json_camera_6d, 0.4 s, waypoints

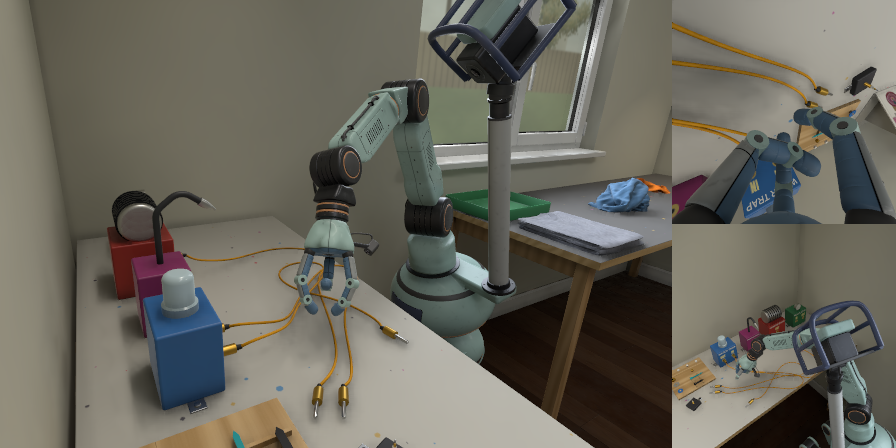R -19 142 705, -7 98 -20, -2 -20 -98, 31, tips 0 28 102, 19 11 146, -18 10 147. Base. Camera 1243, 4 -95 -32
{"arm": {"position": [-0.019, 0.142, 0.705], "rotation": [0.997, 0.068, -0.036, -0.022, -0.203, -0.979], "gripper": 0.031, "thumb": [0.000, 0.028, 0.102], "index": [0.019, 0.011, 0.146], "middle": [-0.018, 0.010, 0.147]}, "base": [0.000, 0.000, 0.000]}

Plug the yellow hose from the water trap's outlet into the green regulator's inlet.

{"arm": {"position": [0.038, 0.137, 0.744], "rotation": [0.925, -0.081, 0.372, 0.348, -0.219, -0.912], "gripper": 0.031, "thumb": [0.000, 0.028, 0.102], "index": [0.019, 0.010, 0.146], "middle": [-0.019, 0.010, 0.146]}, "base": [0.000, 0.000, 0.000]}
